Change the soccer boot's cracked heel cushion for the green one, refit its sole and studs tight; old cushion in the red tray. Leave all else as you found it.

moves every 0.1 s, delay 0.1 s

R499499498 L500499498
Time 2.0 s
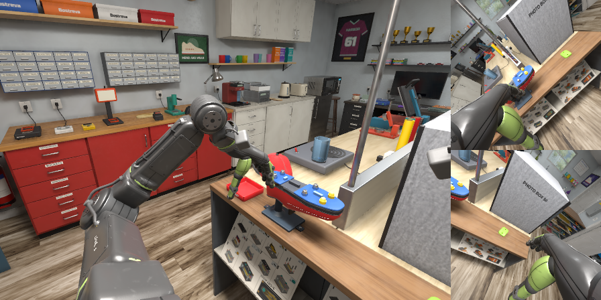C523 R580564285500600500588500547096t515488623i521606624m504606625r487607622l472604602e595526205 L516573365500600500411501453096t515512623i521394624m504394625r487393622l472396602e440575341 E562522

R499496498 L500496498
R500489499e499490502 L499489499e500491500
R500482499e500482502 L499481499e499484499
R499480499e500480502 L500479498e499481499
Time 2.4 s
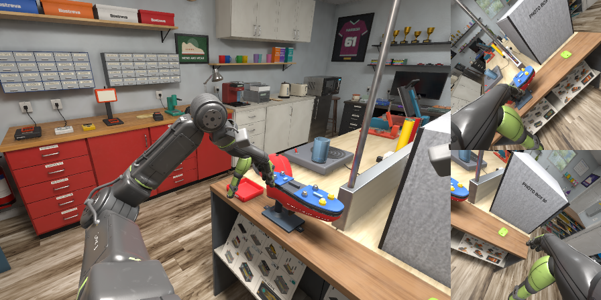C523 R580564285500600500588500547096t515488623i521606624m504606625r487607622l472604602e594527205 L516573365500600500412500453096t515512623i521394624m504394625r487393622l472396602e440576341 E562522

R499486498e500485501 L500485498e499486499
R500493498
L499497499
hold
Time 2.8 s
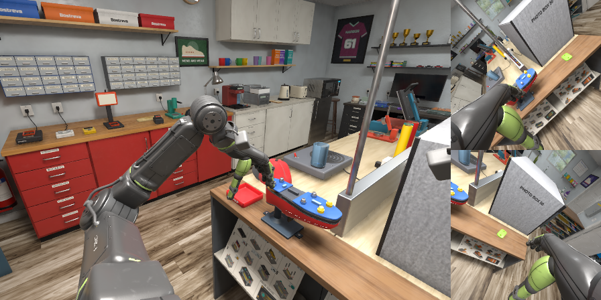C522 R580565285500600500588500547096t515488623i521606624m504606625r487607622l472604602e594526205 L516574365500600500411500453096t515512623i521394624m504394625r487393622l472396602e439575341 E562522

hold
hold
hold
R498500499501500501500
R496502501502501504500
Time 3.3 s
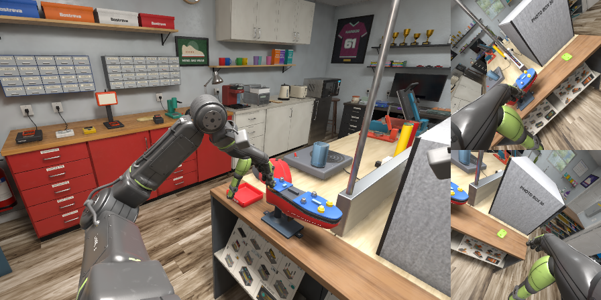C523 R580564285500600500588500547096t515488623i521606624m504606625r487607622l472604602e594526205 L516573365500600500411501453096t515512623i521394624m504394625r487393622l472396602e439575341 E562522

R492504503503501508500e502504501
R488507505505502512500e503505500
R484509507506503517500e504508500
R480510509507505522500e505511501
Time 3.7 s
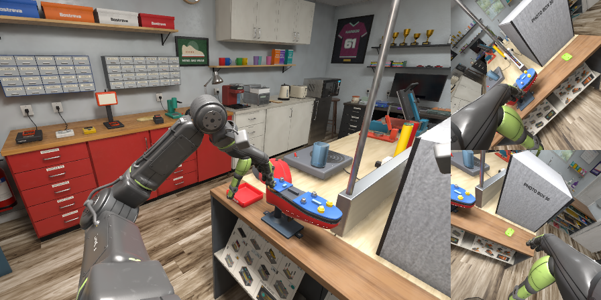C523 R576567287485599506589511545096t515488623i521606624m504606625r487607622l472604602e596527205 L516573365500600500411501453096t515512623i521394624m504394625r487393622l472396602e440575341 E562522

R476508511509507527500e507514499
R473505512509509531500e508516498
R470501513509511536500e509519498
R469495515509514541500e509520497
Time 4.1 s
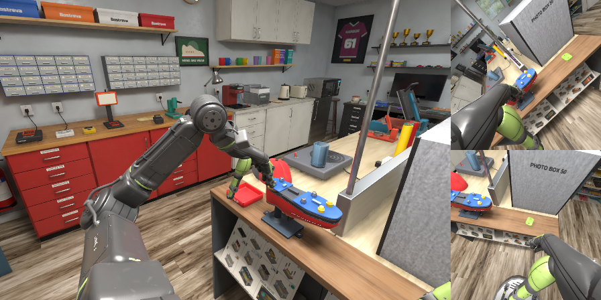C523 R563570293447582521582543538096t515488623i521606624m504606625r487607622l472604602e598533204 L516573365500600500411500453096t515512623i521394624m504394625r487393622l472396602e439575341 E562522

R471486515508516544500e509521495
R475477513506518547500e508519494
R480467511505519550500e508517490
R488457508503519551500e508514486
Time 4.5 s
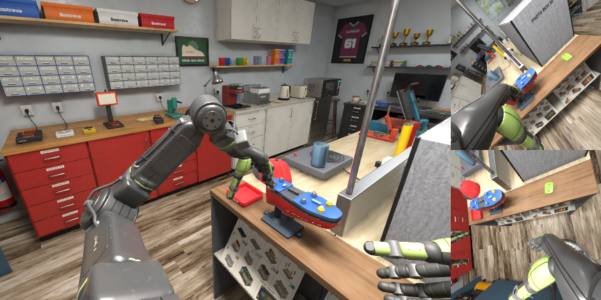C523 R550561301416531545546584528096t515488623i521606624m504606625r487607622l472604602e602542202 L516573365500600500411500453096t515512623i521394624m504394625r487393622l472396602e439575341 E562522

R497451506501520553500e507512485
R510448505500521556500e507512483
R524448504498521559500e507513482
R538452503495521561500e506512483
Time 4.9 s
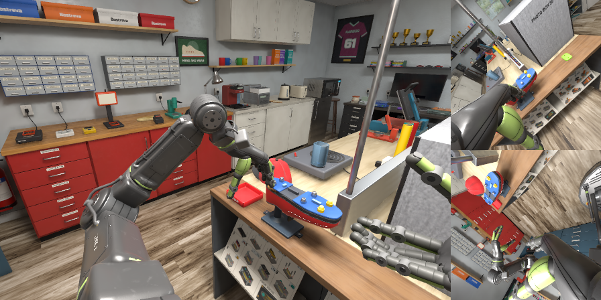C523 R552537306437467570477594524096t515488623i521606624m504606625r487607622l472604602e606547195 L516573365500600500411501453096t515512623i521394624m504394625r487393622l472396602e440575341 E562522

R551460501493521563500e505512483
R563471498493521565500e505514480
R571484495492521565500
R575498491492520565500
